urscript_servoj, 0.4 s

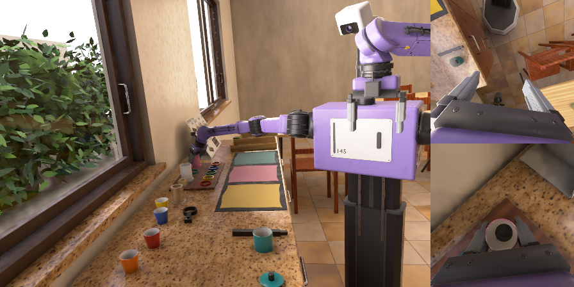R joints 103 119 75 42 -89 -61 -140, -8 -956 55, -6 -55 -83, -100 8 2, 52. L joints 147 32 69 96 96 121 -163, 411 107 375, 0 0 -100, 0 100 0, 94. Torso joints 789. Base. Camera 1218 272 543, -74 -63 -23, -63 77 -10
servoj([1.7940, 2.0837, 1.3128, 0.7293, -1.5544, -1.0593, -2.4510]) # right
rq_move(113) # right
servoj([2.5581, 0.5591, 1.2070, 1.6798, 1.6682, 2.1165, -2.8436]) # left
rq_move(0) # left
set_torso([0.789])
set_base([0.000, 0.000, 0.0000])

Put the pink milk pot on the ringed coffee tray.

servoj([1.7934, 2.0876, 1.3114, 0.7338, -1.5553, -1.0570, -2.4502]) # right
rq_move(50) # right
